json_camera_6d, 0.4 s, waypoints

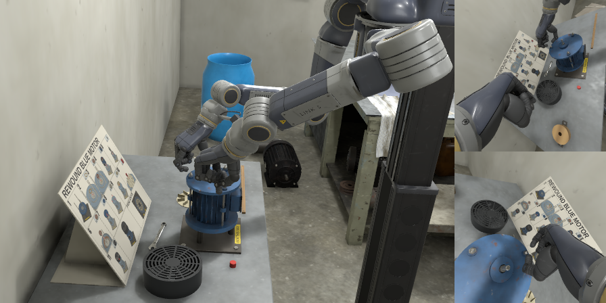R -102 54 1481, -5 90 43, -84 19 -51, 9, tips 17 30 107, 18 64 108, 6 43 74, -10 40 66, -22 39 59. L -19 84 1162, -6 90 43, 69 35 -63, 0, tips 21 -44 80, 17 -48 125, 6 -44 74, -10 -40 66, -22 -39 59. Base. Camera 898, 5 -90 -43
{"right": {"position": [-0.102, 0.054, 1.481], "rotation": [0.543, 0.383, -0.747, -0.838, 0.192, -0.511], "gripper": 0.009, "thumb": [0.017, 0.030, 0.107], "index": [0.018, 0.064, 0.108], "middle": [0.006, 0.043, 0.074], "ring": [-0.010, 0.040, 0.066], "little": [-0.022, 0.039, 0.059]}, "left": {"position": [-0.019, 0.084, 1.162], "rotation": [0.718, -0.262, 0.645, 0.694, 0.347, -0.631], "gripper": 0.000, "thumb": [0.021, -0.044, 0.080], "index": [0.017, -0.048, 0.125], "middle": [0.006, -0.044, 0.074], "ring": [-0.010, -0.040, 0.066], "little": [-0.022, -0.039, 0.059]}, "base": [0.000, 0.000, 0.000]}

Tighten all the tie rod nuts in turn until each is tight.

{"right": {"position": [-0.104, 0.061, 1.482], "rotation": [0.543, 0.383, -0.747, -0.838, 0.193, -0.510], "gripper": 0.009, "thumb": [0.016, 0.030, 0.107], "index": [0.018, 0.064, 0.108], "middle": [0.006, 0.044, 0.074], "ring": [-0.010, 0.040, 0.066], "little": [-0.022, 0.039, 0.059]}, "left": {"position": [-0.018, 0.084, 1.162], "rotation": [0.718, -0.262, 0.645, 0.694, 0.347, -0.631], "gripper": 0.000, "thumb": [0.021, -0.044, 0.081], "index": [0.017, -0.048, 0.125], "middle": [0.006, -0.044, 0.075], "ring": [-0.010, -0.040, 0.067], "little": [-0.022, -0.039, 0.060]}, "base": [0.000, 0.000, 0.000]}
